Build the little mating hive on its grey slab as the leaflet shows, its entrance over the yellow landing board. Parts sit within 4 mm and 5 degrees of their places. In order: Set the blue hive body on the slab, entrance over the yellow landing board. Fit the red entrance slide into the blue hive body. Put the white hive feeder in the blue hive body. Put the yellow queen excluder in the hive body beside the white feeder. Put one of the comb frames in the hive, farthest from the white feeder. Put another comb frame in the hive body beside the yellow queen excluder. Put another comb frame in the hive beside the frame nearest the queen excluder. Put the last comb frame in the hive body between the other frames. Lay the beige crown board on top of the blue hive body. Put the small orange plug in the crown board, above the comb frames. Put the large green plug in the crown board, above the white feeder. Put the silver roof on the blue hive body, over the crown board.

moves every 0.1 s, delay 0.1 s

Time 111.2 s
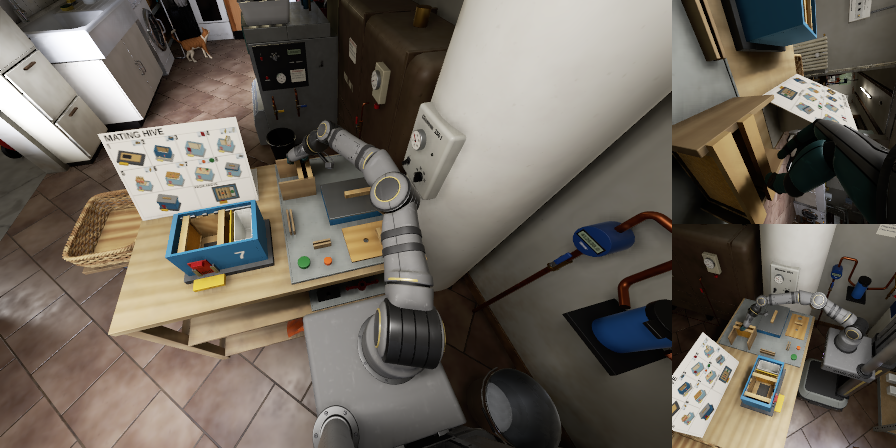C554 R461644421485582556403500475014t512521604i513557606m505537562e530596335

R499509499
R499506499
hold
hold
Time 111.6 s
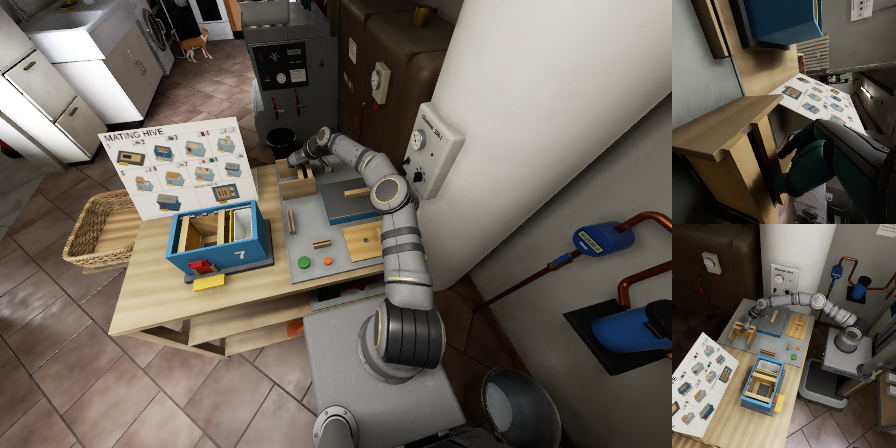C554 R461647420485582556403500475014t512521604i513557606m505537562e530597335

hold
hold
Rt500505500i500494500
hold
Rt500505500i500494500
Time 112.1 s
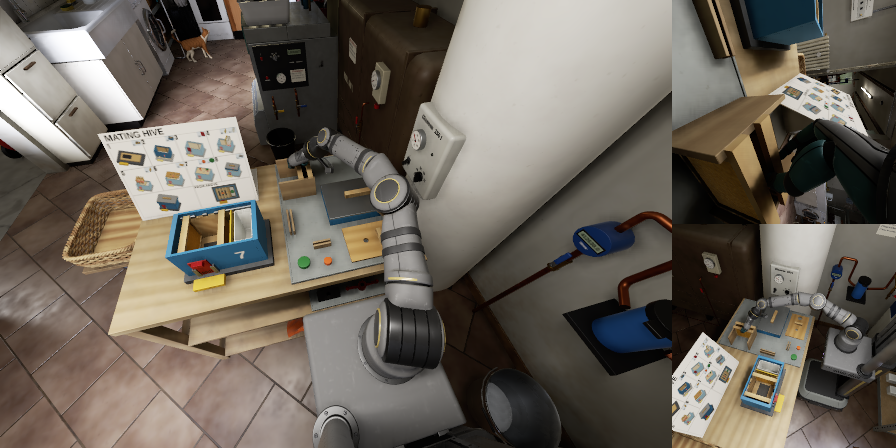C554 R461647420485582556403500475009t513524604i513553606m505537562e530597335

Rt500504500i501493500
Ri501495498
Rt501507498i502491497m500500498
Rt501511496i502489495m500500497
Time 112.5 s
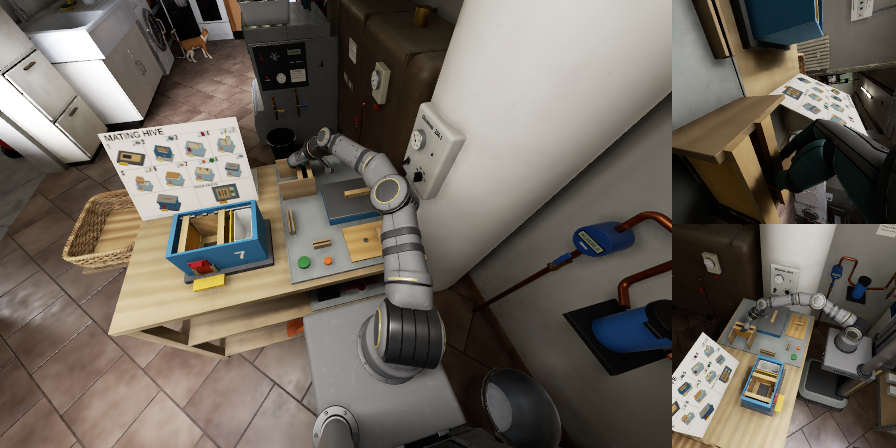C554 R461647420485582556403500475007t512524605i513551606m505537562e530597336

hold
R500497500t501513496i501489496m500500497
R500492500i501489497
R500482500t501512497m500500497
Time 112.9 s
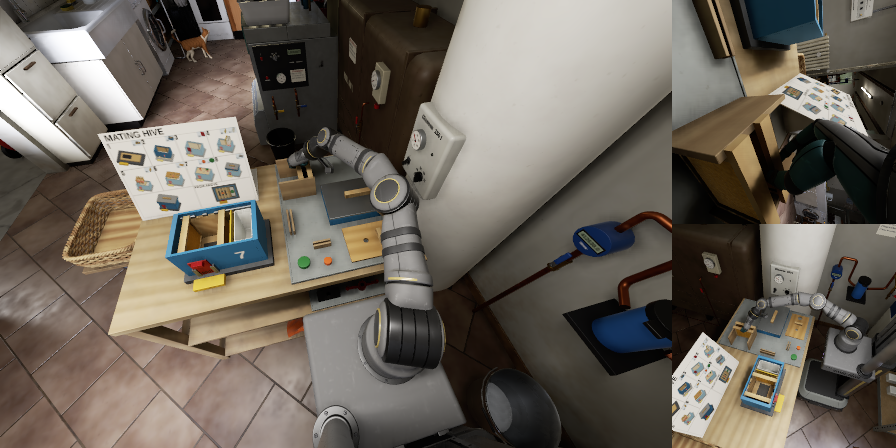C554 R461647420485582556403500475006t513525604i513550605m505537559e530596335

R501471500
R501462500
R501456500i502488496m500500498
R500454500
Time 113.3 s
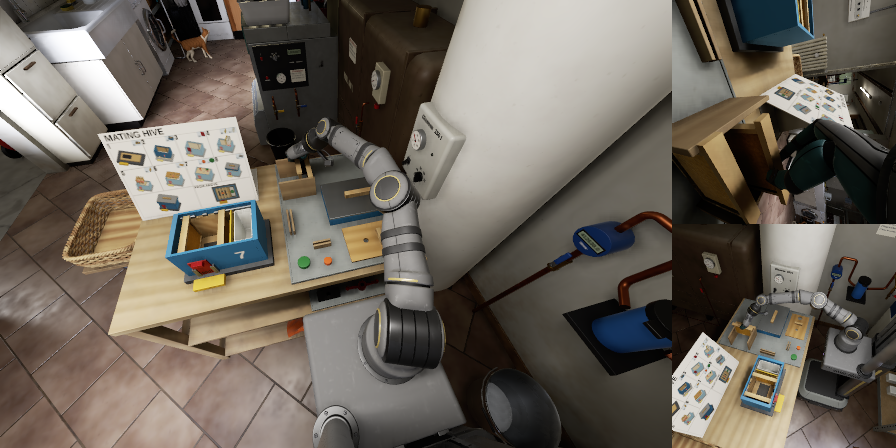C554 R461636420486582556403500475006t513525604i513551606m505537556e529592334

R500454499
R497454496m500500498
R493455490
R485460480
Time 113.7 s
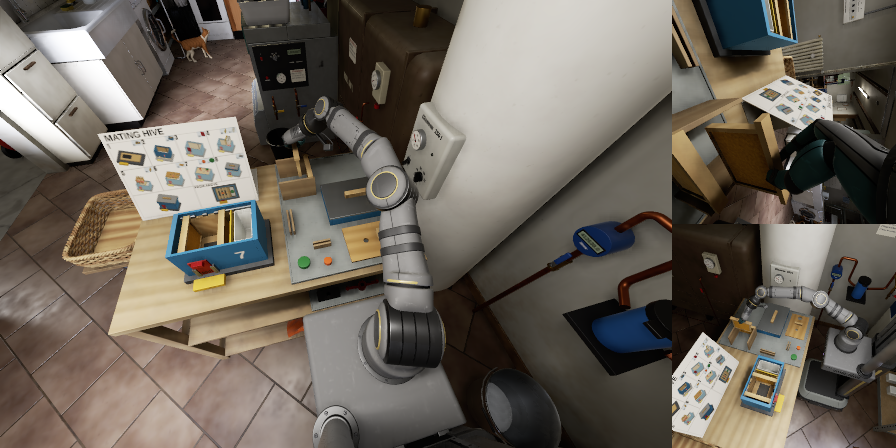C554 R460621419485582556403500475006t513525604i513551606m505537554e527587332

R477466468
R470475458
R464482450
R460489446
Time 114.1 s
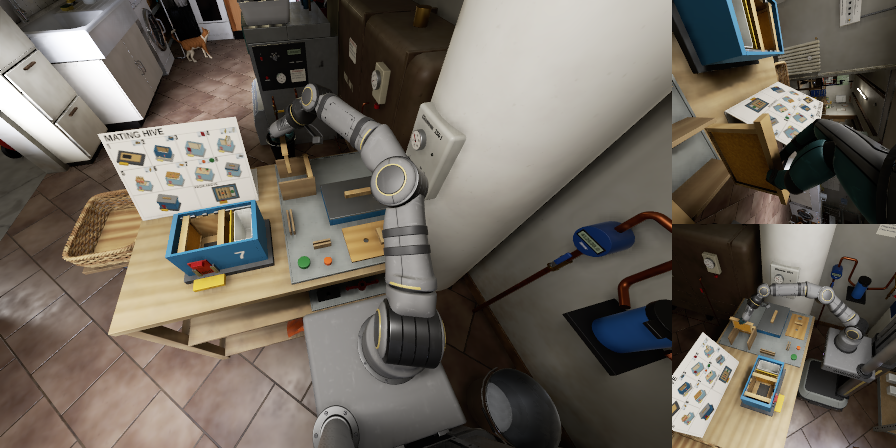C554 R450611405486582556403500475006t513525604i513551606m505537554e529576327

R458493443
R457496441
R457497440
R456497440
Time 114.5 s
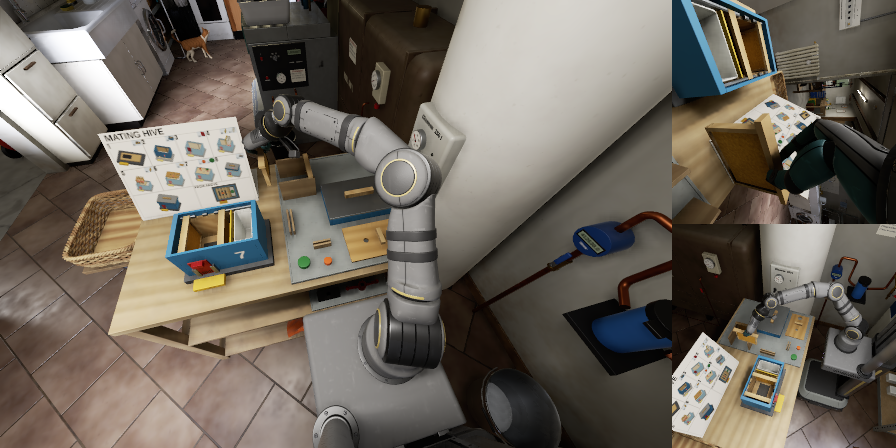C554 R437610388486582556403500475006t513525604i513551606m505537554e527565318

R456497441
R456497441
R456497441500499500500
R457497441
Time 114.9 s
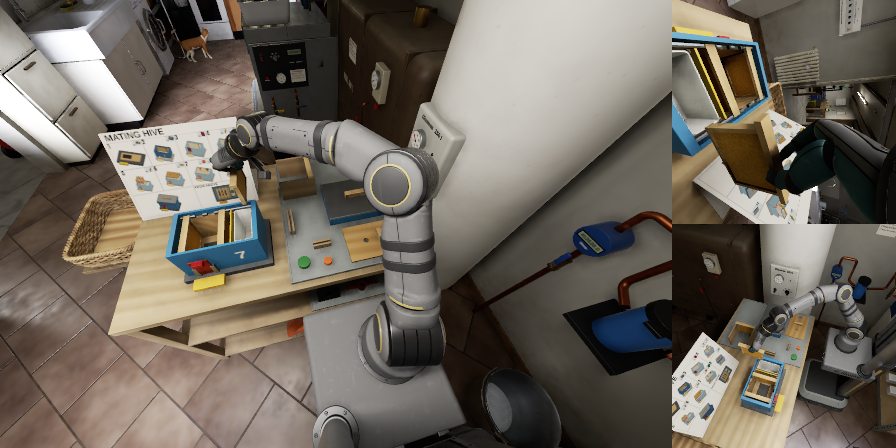C554 R423609368486582556403500475006t513525604i513551606m505537554e520559310

R457498442
R461500446
R465502453
R474505464
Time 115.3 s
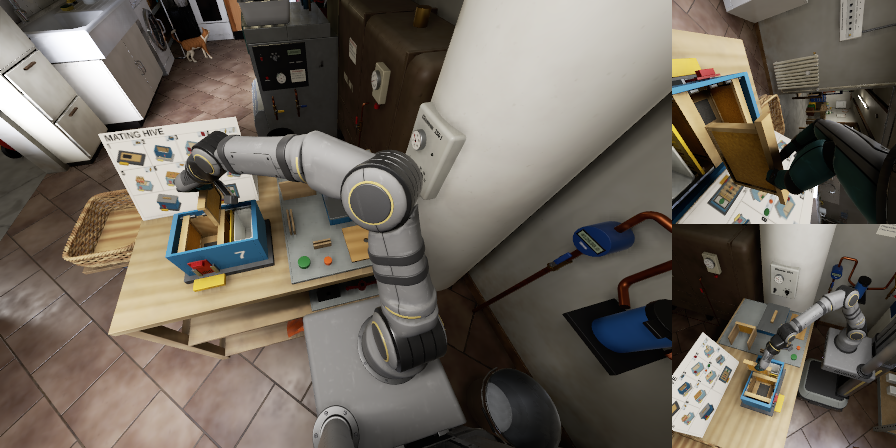C554 R410609350485582556403500475006t513525604i513551606m505537554e512556302

R483507476
R491507487
hold
hold
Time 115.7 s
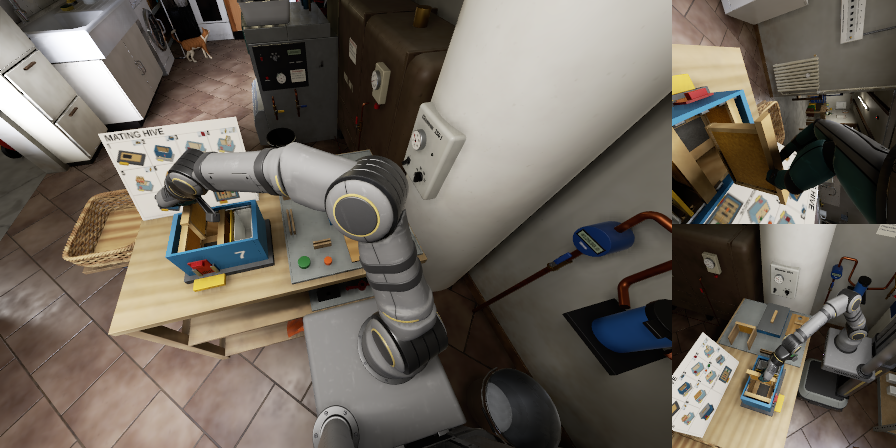C554 R405612343485582556403500475006t513525604i513551606m505537554e509556300

R501500500
hold
hold
hold
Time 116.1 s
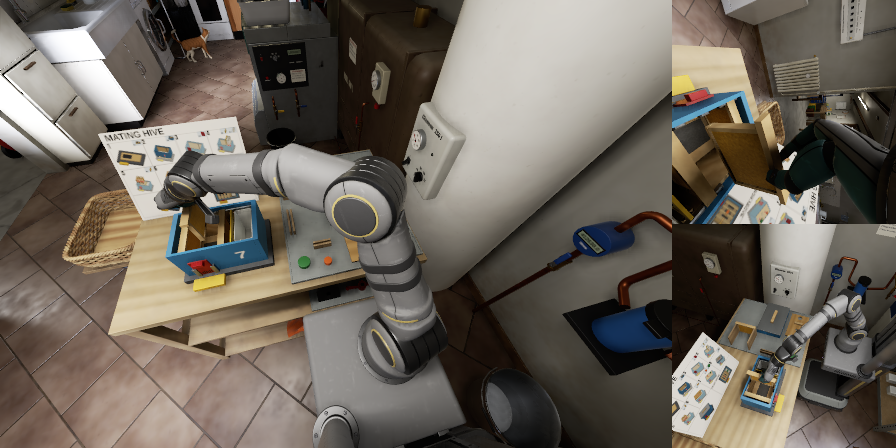C554 R405612343485582556403500475006t513525604i513551606m505537554e509556299

hold
R502499502
hold
hold
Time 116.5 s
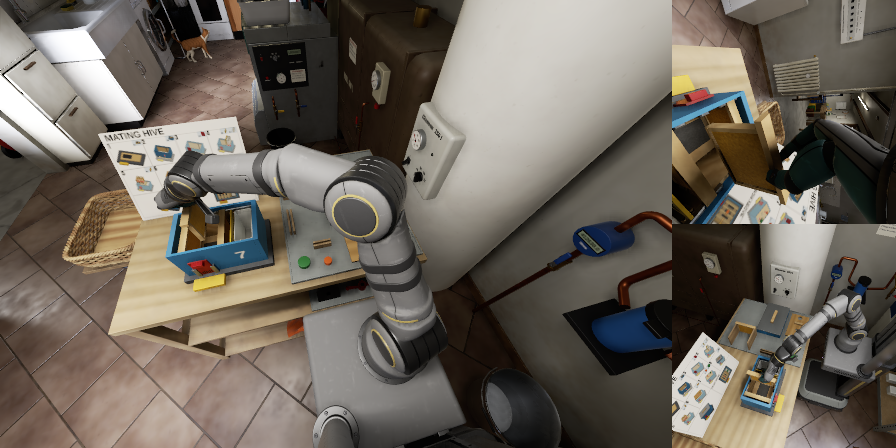C554 R405612344485582556403500475006t513525604i513551606m505537554e509556300

hold
hold
R502502501499500501500
R503506501498500502500
R503512501
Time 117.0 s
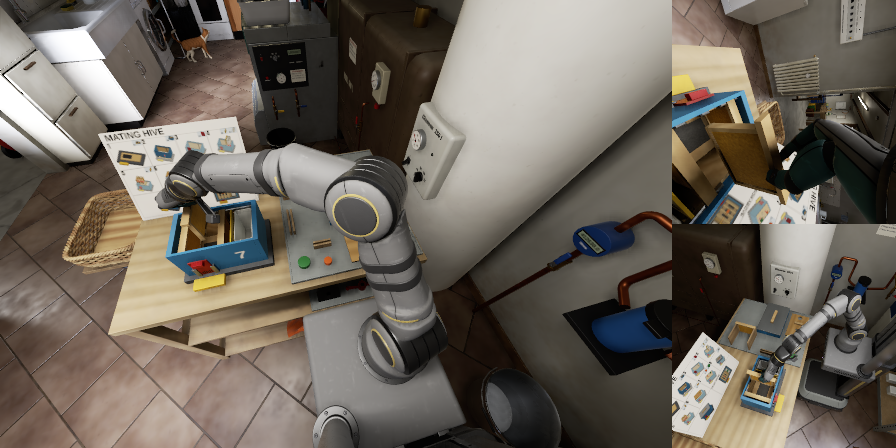C554 R405613344485582555403499475006t513525604i513551606m505537554e509556300

R502517500498499502500
R502526500
R501533500
R501540500
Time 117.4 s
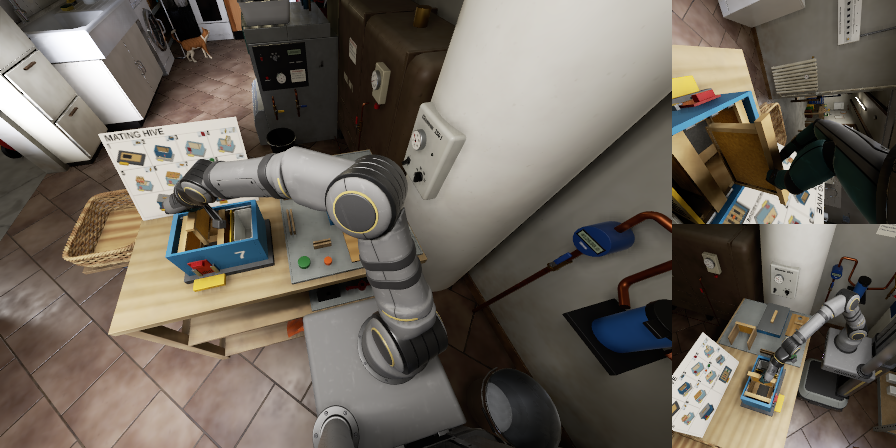C554 R406620344483583554404497474006t513525604i513551606m505537554e509557302

R501542501
R501539500
R502534500
R501527500
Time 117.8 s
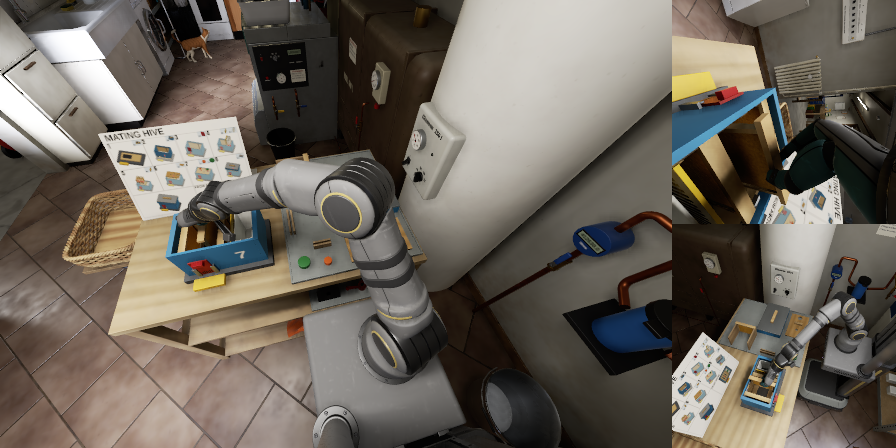C554 R406635344483583554404497474006t513525604i513551606m505537554e505560303

R501521501
R501516501
R501512500
hold
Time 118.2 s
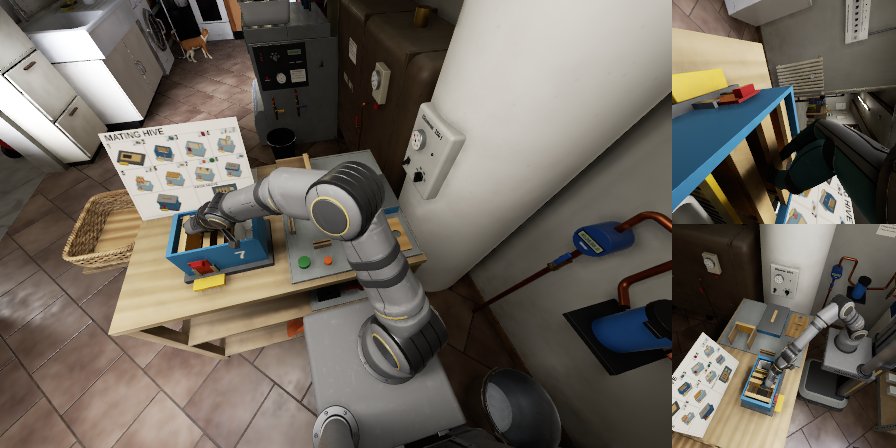C554 R406640344483583553404497474006t513525604i513551606m505537554e502561303

R501503500
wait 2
Rt501509498i501491497m500500499
R501499501t500503499i500497499
Rt500499500i500501500m500500501
Rt500499500i500501500m500500501
Rt500498500i500502500
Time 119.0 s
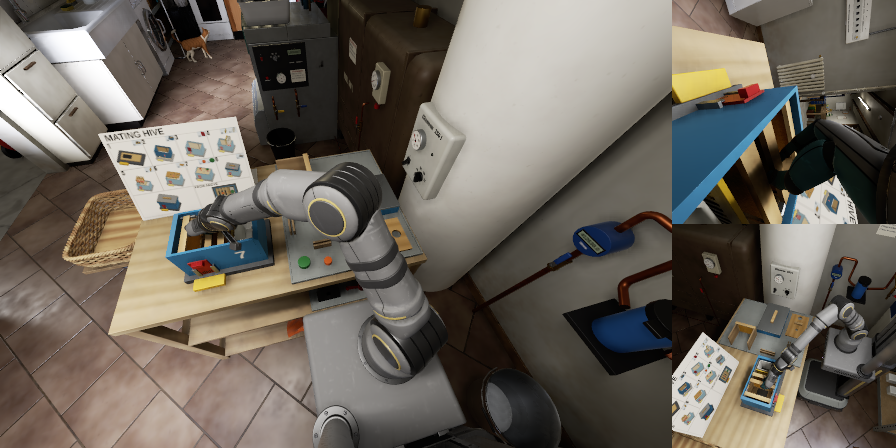C554 R406641344483583554404497474009t512523604i513552606m505537554e501561303

Rt500498500i500502500
Rt500497500i499503500
hold
Ri500501500
hold
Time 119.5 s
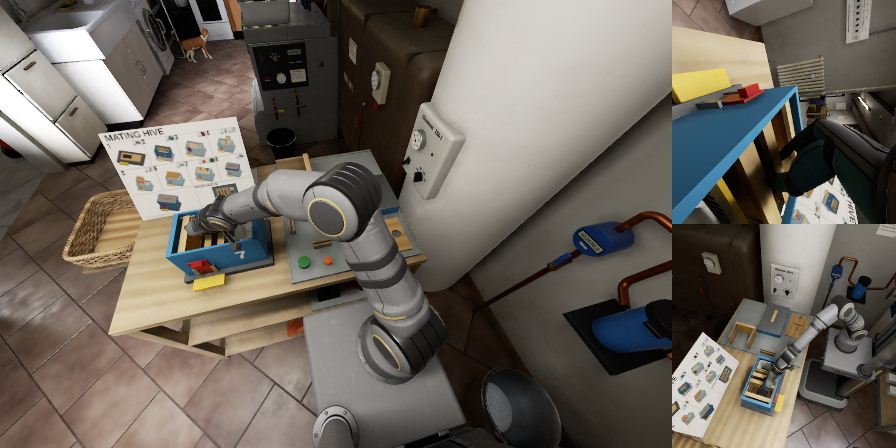C554 R406641344483583554404497474012t512522604i513555606m505537554e501561303

Rt501498500
R501493501t501497500
R502486501
R503475502
R506468506t500501500i500502499m500499502
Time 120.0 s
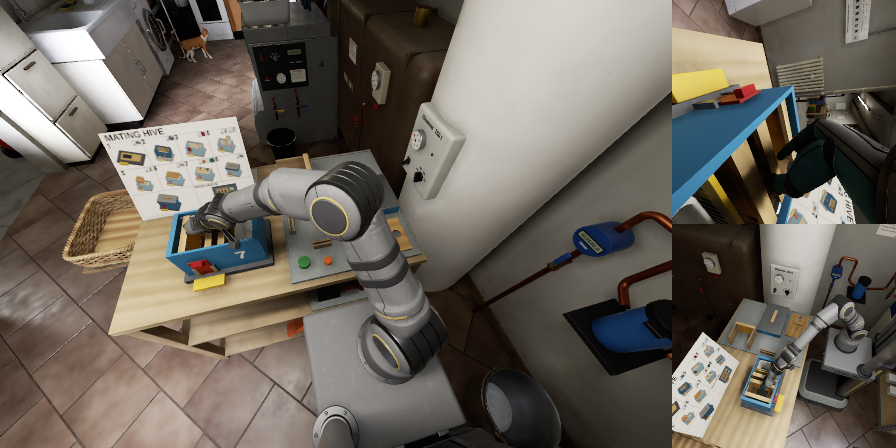C554 R406637344483583554404497474014t513519604i513555606m505537554e503561303

R514468516t500503500i500501499m500498503
R525473529m500498504
R535484541m500500505
R541493549500500500500m500501504
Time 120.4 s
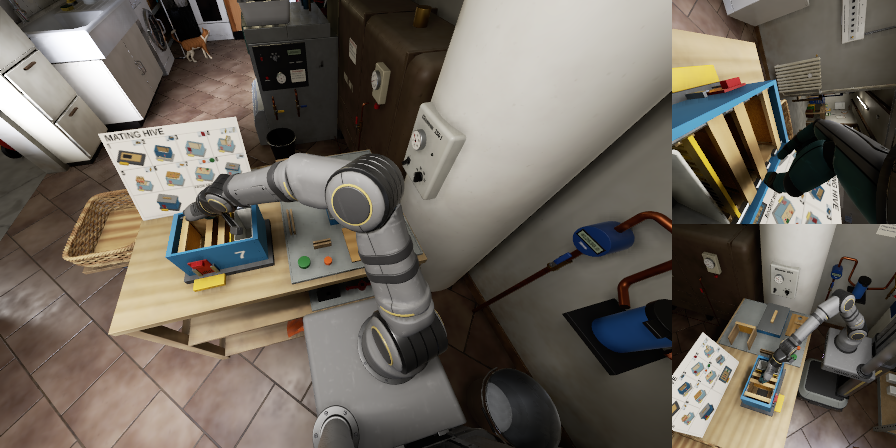C554 R412628351483583554403497474011t513522604i513556605m505535558e512559307

R544501552501500499500m500501503
R545505554
R546507554m500500502
R546507554
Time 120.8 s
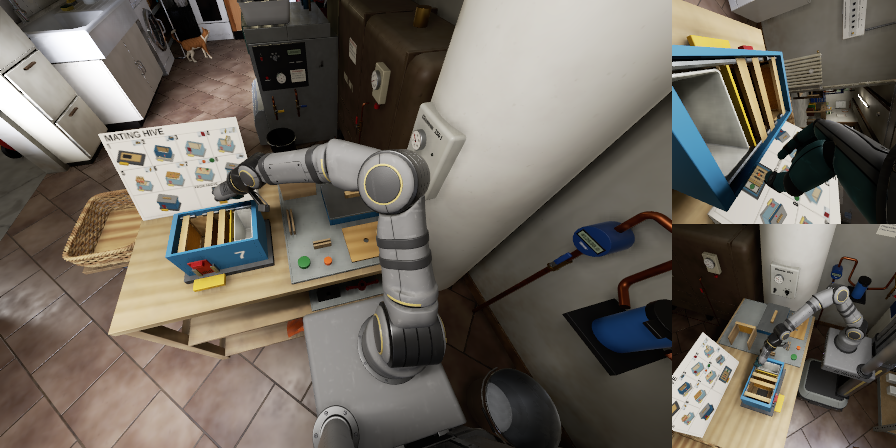C554 R426629369484582554404498474011t513522604i513556605m505536561e523564317

R546507554500501500500
R546507553m500501500
R546508553
R546508553501500499500
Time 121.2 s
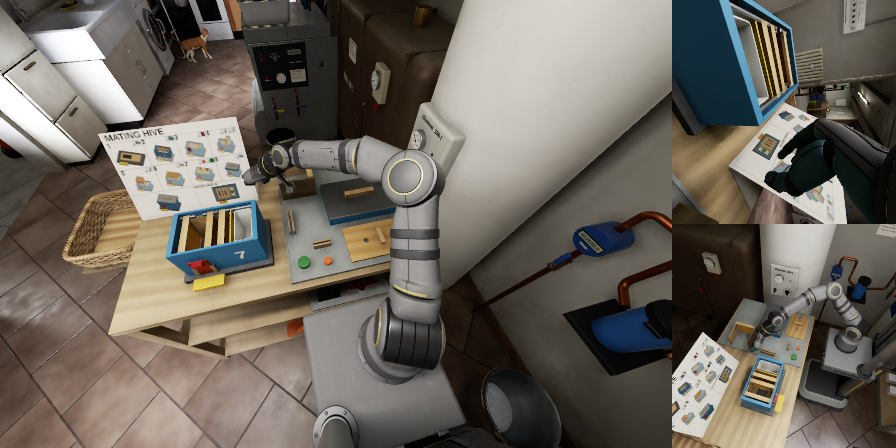C554 R440632386484582554403498475012t513522604i513556605m505537562e534572324

R545508553
R545507553
R545508553
R545508553
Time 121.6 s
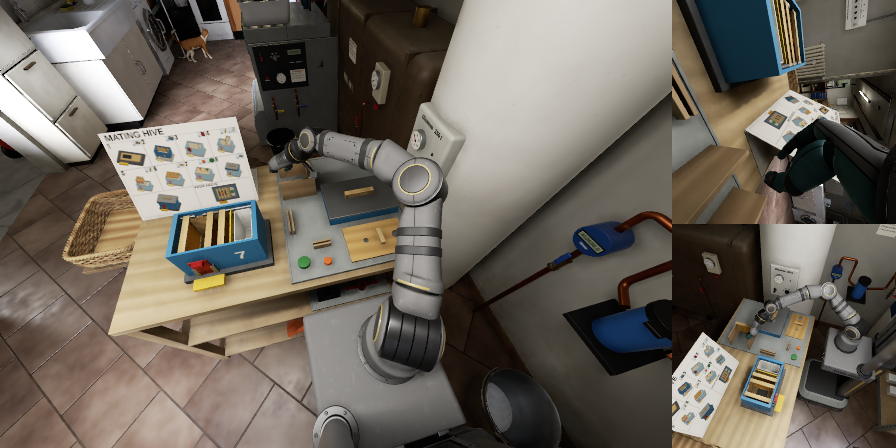C554 R455634404485582555403499474012t513522604i513556605m505537562e539583330

R542507550
R538506545501501499500
R530505535
R521504524
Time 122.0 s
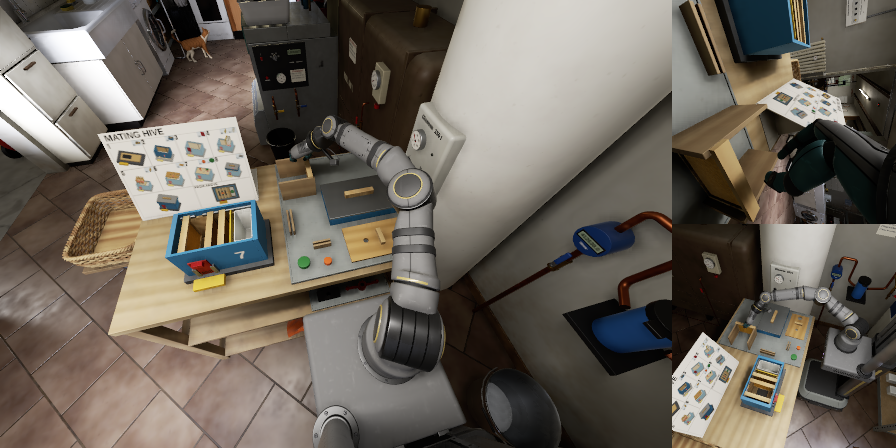C554 R468637419485582555403500474012t513522604i513556605m505537562e537593334

R512502513
hold
hold
hold
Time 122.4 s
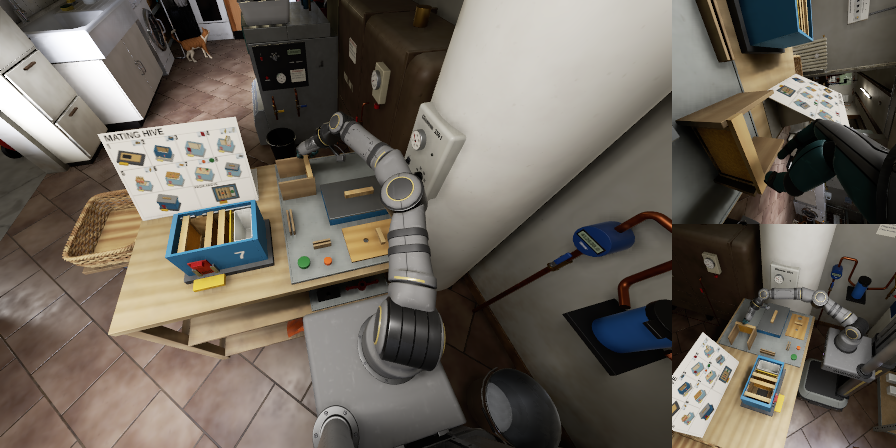C554 R470637423486582556403500475012t513522604i513556605m505537562e535595335

hold
hold
R500499500
hold
R499499500
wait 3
R501505500t500499500i500501500
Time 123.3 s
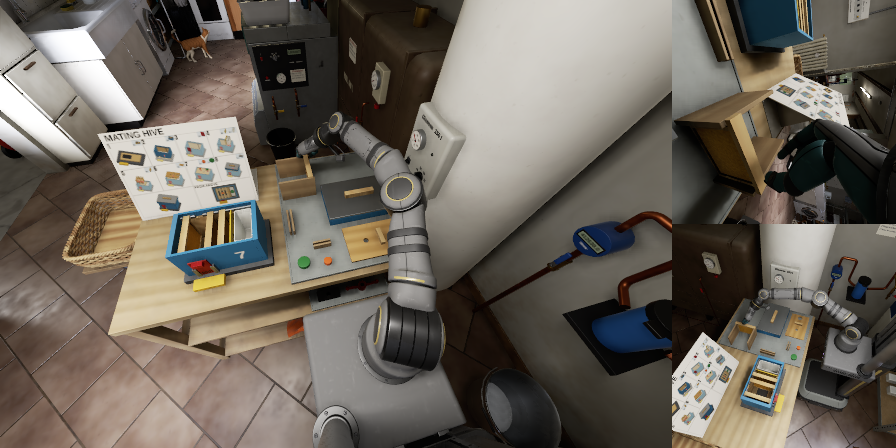C554 R470637423486582556403500475012t513522604i513556605m505537562e535595335

R500511500
R500520500
R500525500500500501500
R501524499
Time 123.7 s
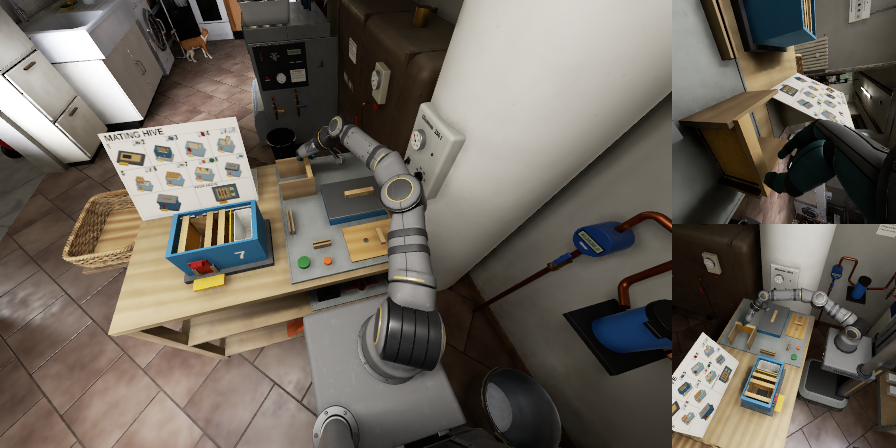C554 R470642423486582556403500475013t513521604i513557605m505537562e535597335

R501519500
R501510500
hold
hold
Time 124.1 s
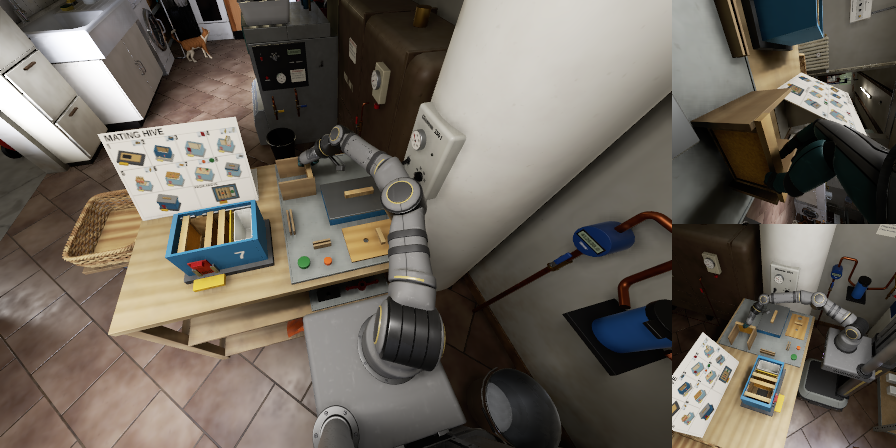C554 R470647423485582556403499475013t513521604i513557605m505537562e536600336

hold
Rt500502500i500498500
Rt500504500i500496500
hold
Rt499504500i500496500
Rt499503500i500496500
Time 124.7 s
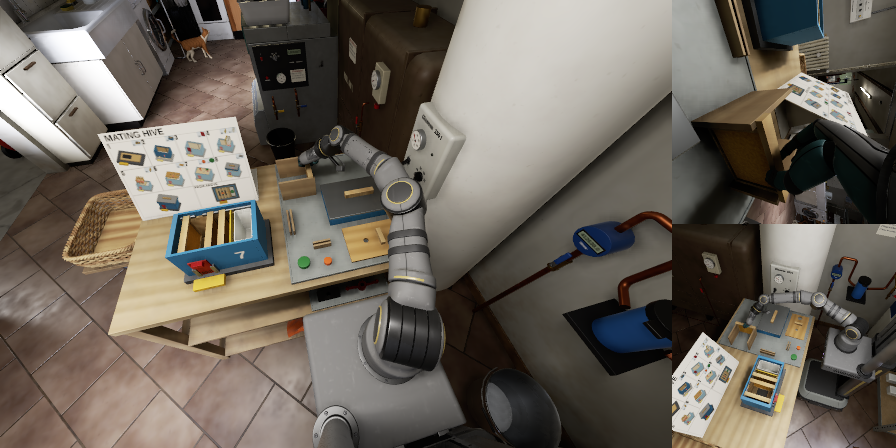C554 R470647423485582556403499475008t513525604i513553605m505537562e536600336

Rt500499500i500499500
Rt501503499i501496499
Rt501508498i501492498m500500497
R500499500t501511497i501491497
R500495500
R500488500t501511497i502490497m500500497
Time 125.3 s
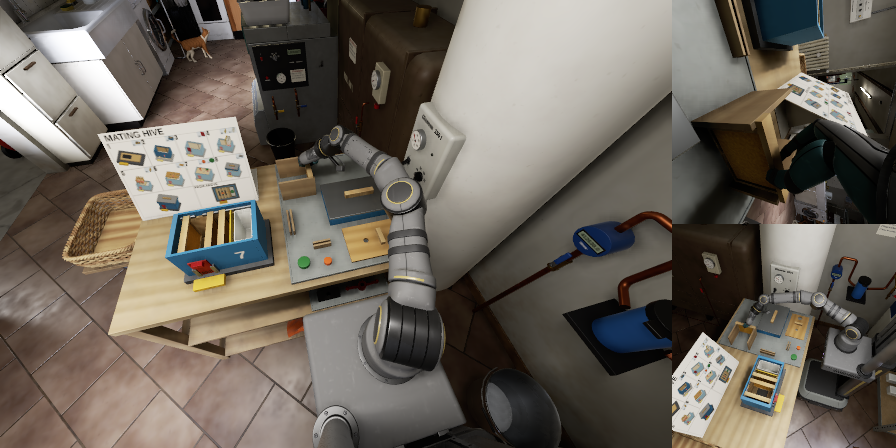C554 R470647423485582556403499475006t513526604i513552605m506537560e536600336

R500476500
R501466500m500500497
R501458500m500500497
R501455499
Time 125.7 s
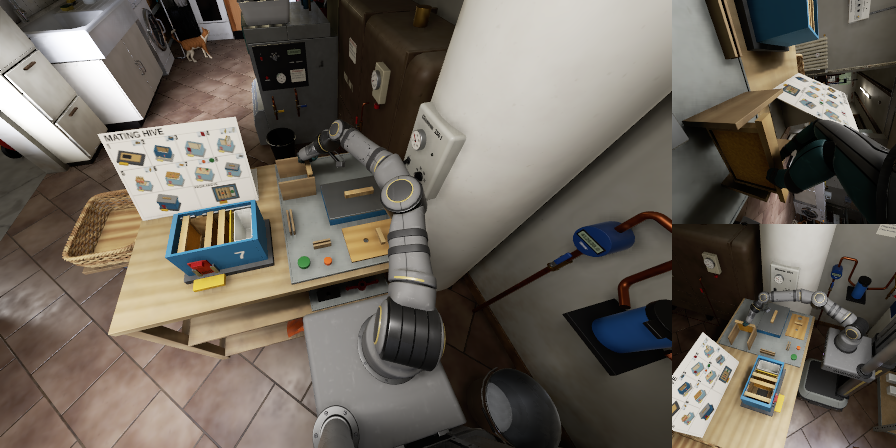C554 R470640423485582556403499475006t513526604i514552605m506537556e535596335

R500454499
R499453498m500500498
R494455493
R487457486
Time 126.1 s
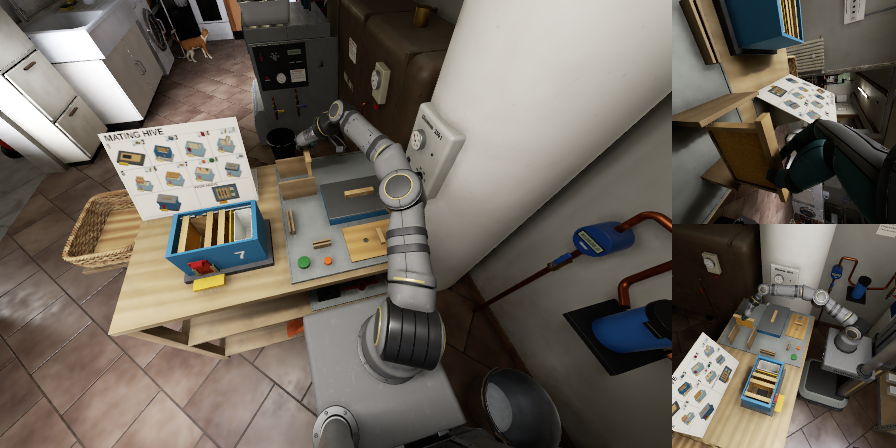C554 R470625423485582556403500475006t513526604i514552605m506537554e532590334

R477463474e505474490
R468471465e509472487
R461479456
R456487451
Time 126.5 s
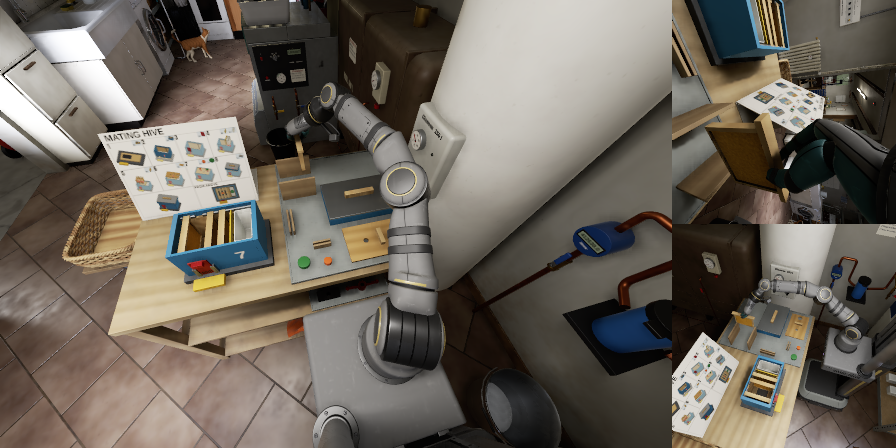C554 R462613414485582556403500475006t513526604i514552605m506537553e534581330

R452492447
R451496446
R450497445
R450497445
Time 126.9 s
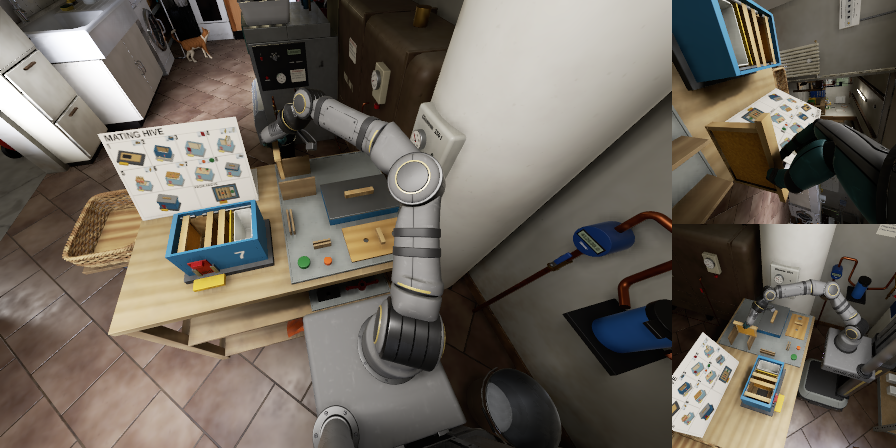C554 R447610397485582556403500475006t513526604i514552605m506537553e533571323

R450497445
R450497445
R450497445
R450497445500499500500
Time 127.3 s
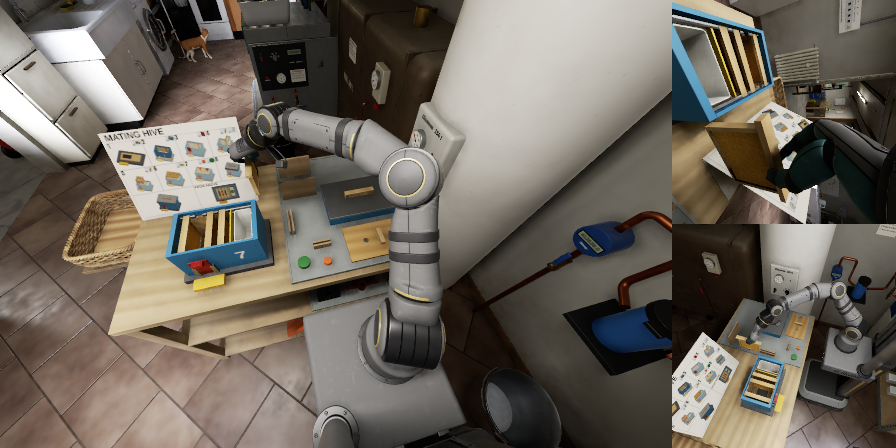C554 R430610379485582556403500475006t513526604i514552605m506537553e526564317

R451497445
R451497445
R451498445
R452499447
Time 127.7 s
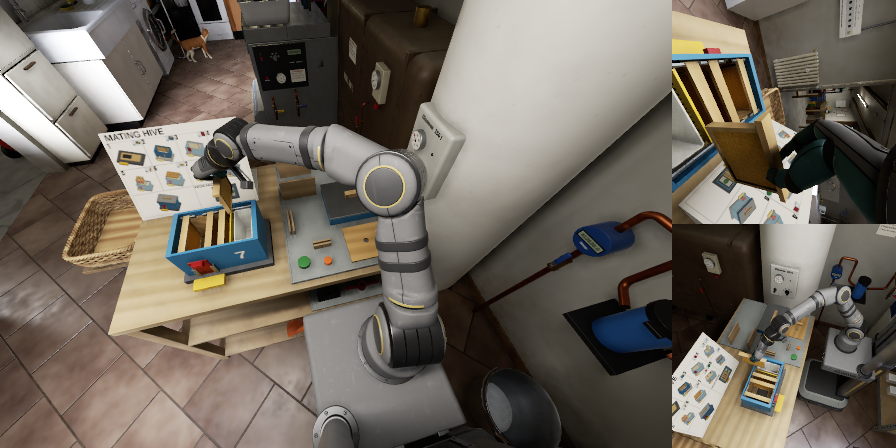C554 R414609360485582556403500474006t513526604i514552605m506537553e515560309

R457501453
R464503460
R476506472
R485507482
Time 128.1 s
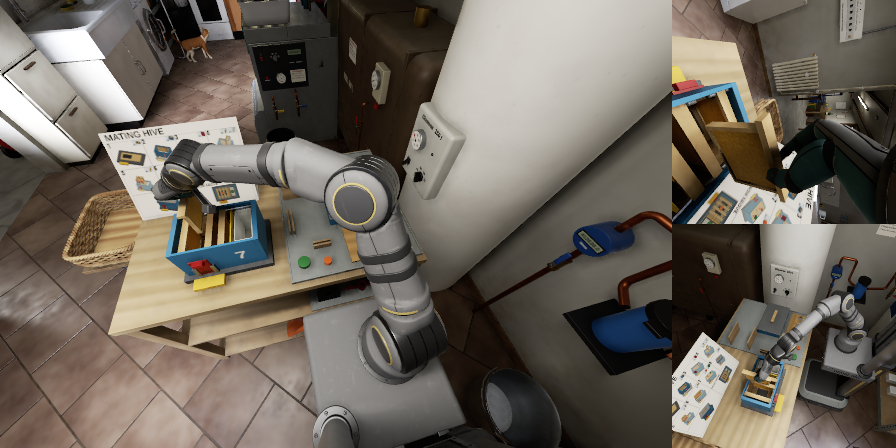C554 R400610345485582556403500474006t513526604i514552605m506537553e506560304

R494506492
hold
hold
hold
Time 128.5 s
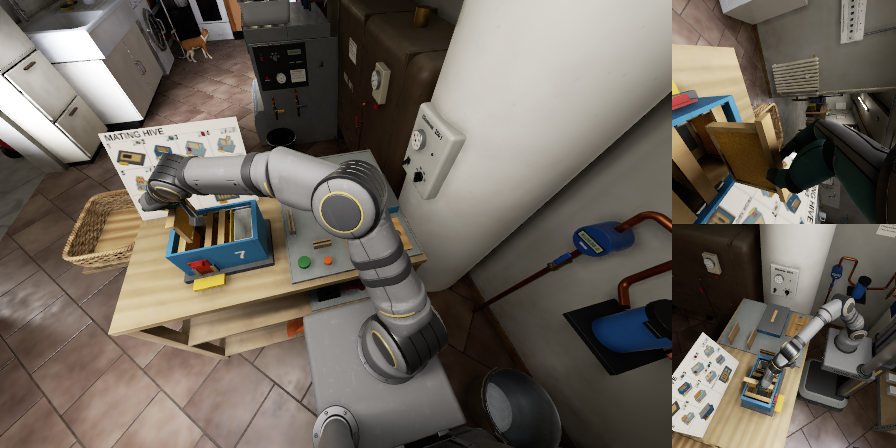C554 R397612342485582556403500474006t513526604i514552605m506537553e504560303

hold
hold
hold
hold
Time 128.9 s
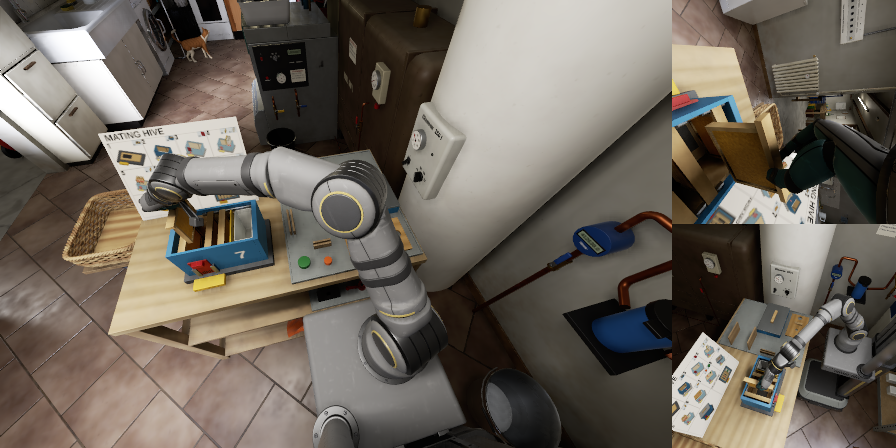C554 R397612342485582556403500474006t513526604i514552605m506537553e504560303

R502499501
hold
hold
Rt502510497m500501499
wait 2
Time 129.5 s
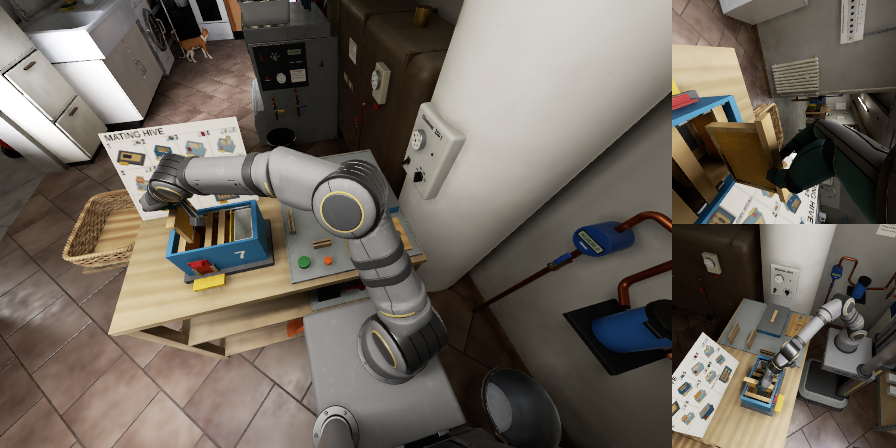C554 R398612342485582556403500474006t514526604i514552605m506538553e504560303

R501503501499500501500
R501506501498501502500
R501513501
R502519500499501502500
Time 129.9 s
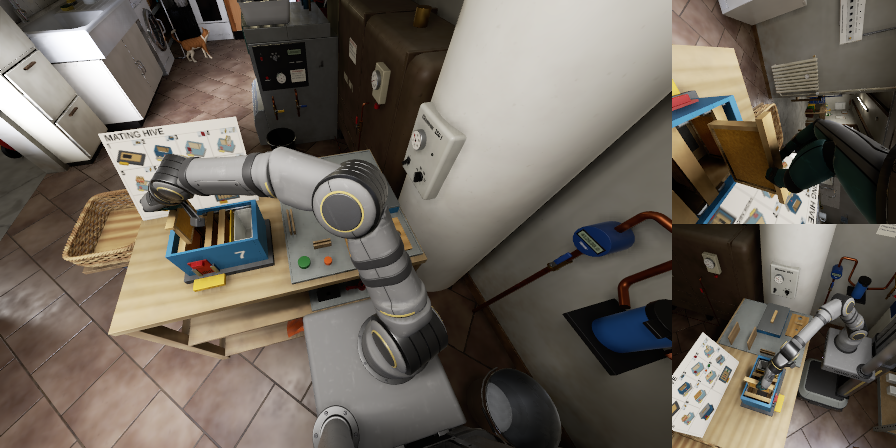C554 R398613342484582555403498475006t514526604i514552605m506538552e504560304

R502528500
R502535500
R501540500
R501541500
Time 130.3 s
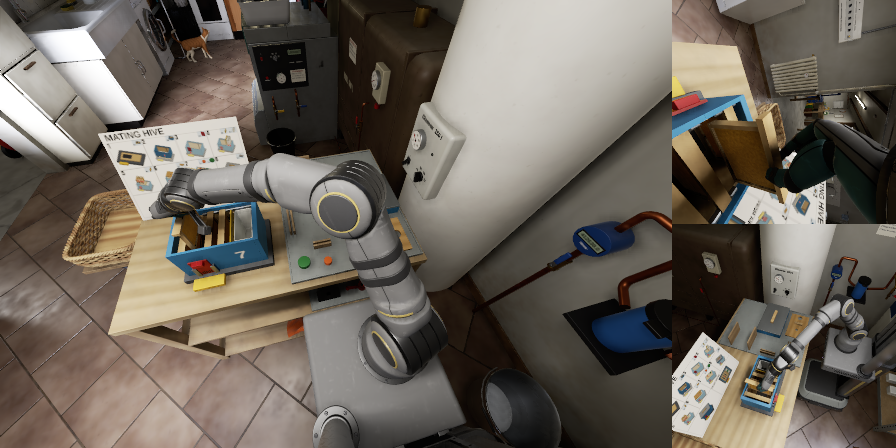C554 R398622342484582555403497475006t514526604i514552605m506538552e502561304

R501537500
R501532500
R501525501
R501520501
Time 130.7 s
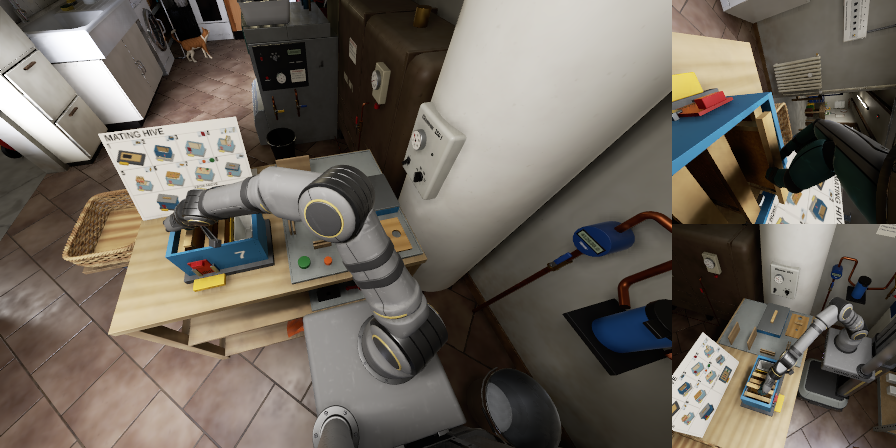C554 R398635342484582555403497475006t514526604i514552605m506538552e498563303

R502515501
R501511500
R501506500
hold
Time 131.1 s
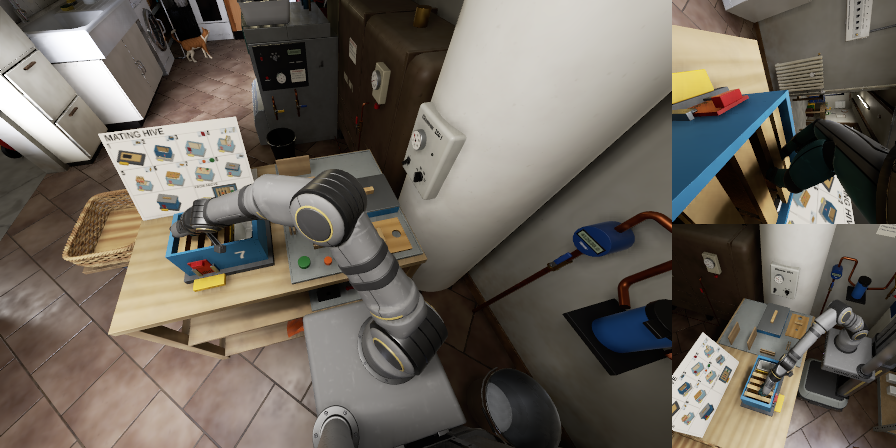C554 R398640342484582555403497475006t514526604i514552605m506538552e496564302

hold
hold
Rt501507498i501492497
Rt500502499i500497499
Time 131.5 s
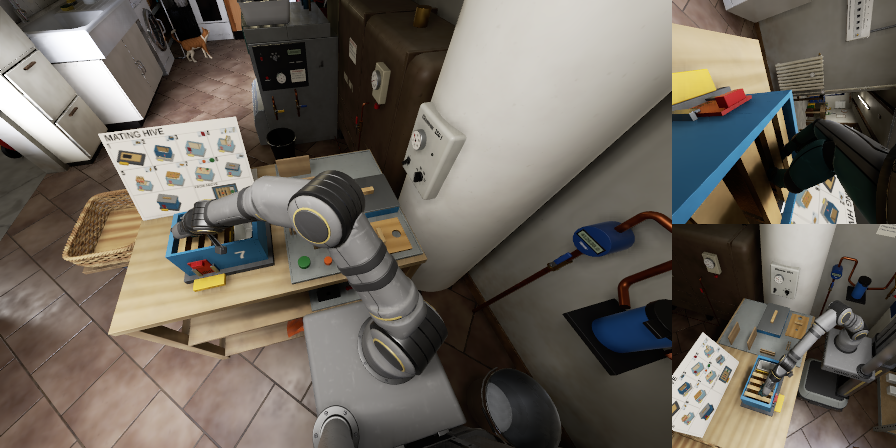C554 R398641342484582555403497475006t514526604i514552605m506538552e496565302

Rt500499500i500501500
Rt500499500i500502500
Rt500499500i500502500
Rt500499500
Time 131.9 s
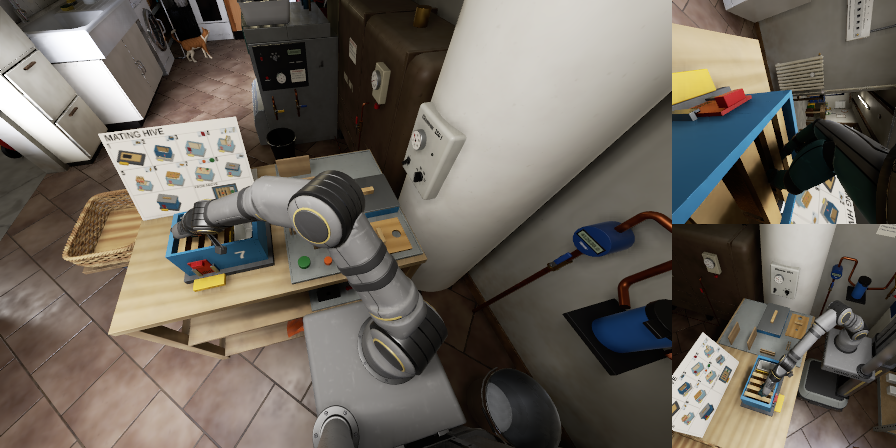C554 R398640342484582555403497475009t514524604i513554605m506538552e496565302

hold
R501493501i500501500
R502485501
R504470501m500499503
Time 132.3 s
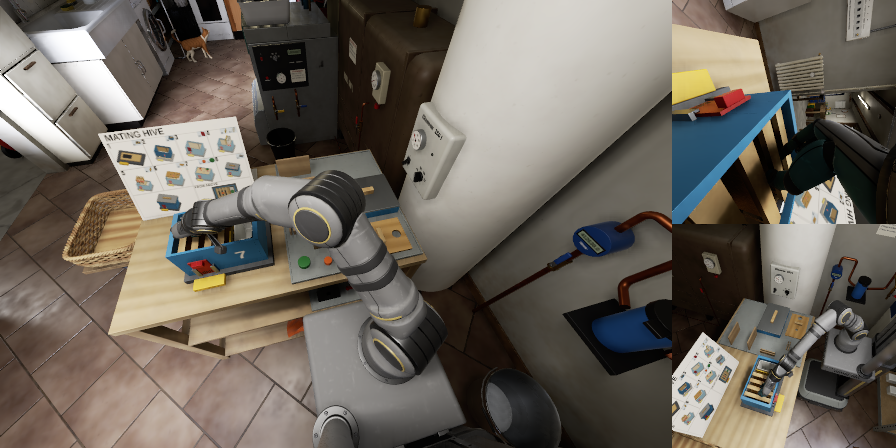C554 R398638342484582555403497475010t514524604i513555605m506538552e497564303

R509459501499500500500m500498506
R522456503497500499500t499499500m500499507
R537462504495499499500i499500500m500499506
R553476506493499498500m500500504e553484510
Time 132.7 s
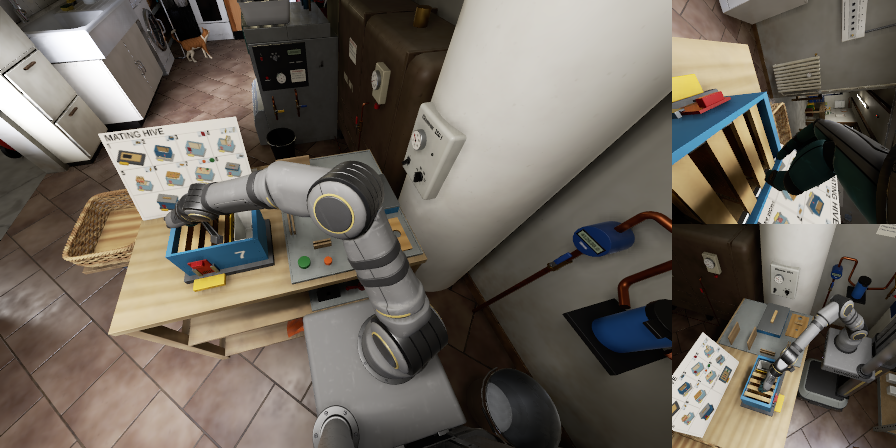C554 R405625343484584552403497475010t513523604i513556605m506536560e506560305

R564490507492500498500e558487509
R570502508492500497500e560492508
R573510509491500497500m499501501e560497507
R573515509491500497500e560502507
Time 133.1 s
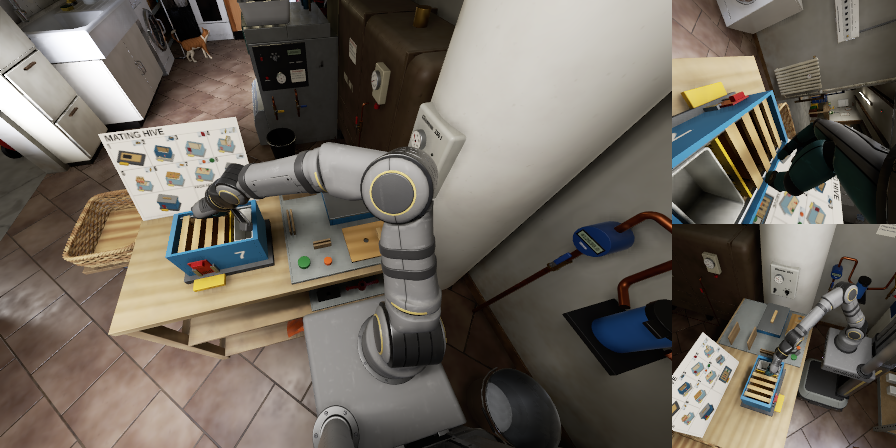C554 R425625345486588545403498475010t513523604i513556605m506536561e525556307

R573517509490500497500
R573517508491500497500
R572517508491499497500
R572517508491499498500
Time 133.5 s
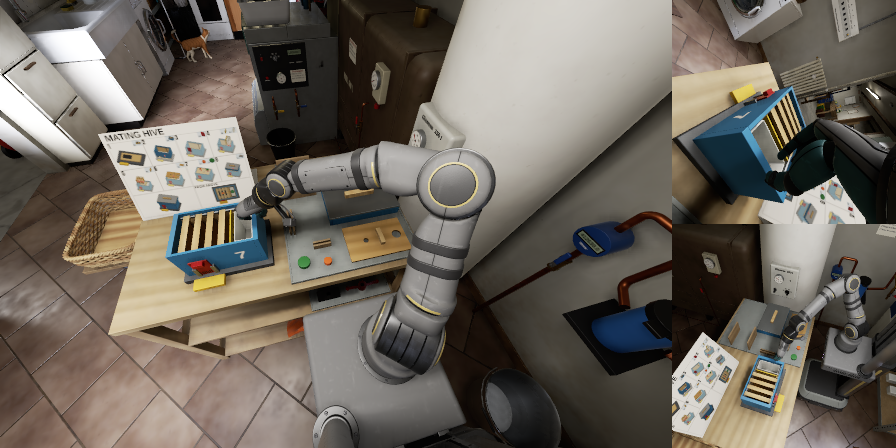C554 R451631343490592537403498476011t513523604i513556605m505537562e548559304

R572517508491500498500
R572518508490500497500
R572518508491500497500
R572518508490500497500
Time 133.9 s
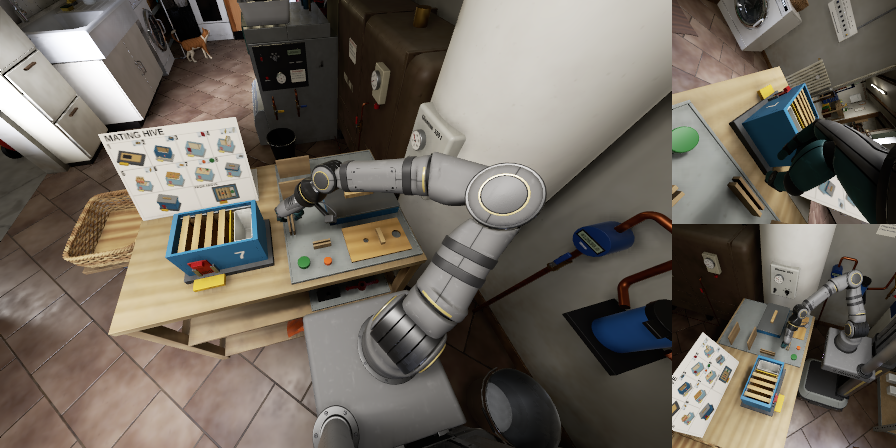C554 R475636345492596527403499476011t513523604i513556605m505537562e566567302

R572518508491500497500
R572518509491500497500
R571519509491500497500
R572519509490500497500
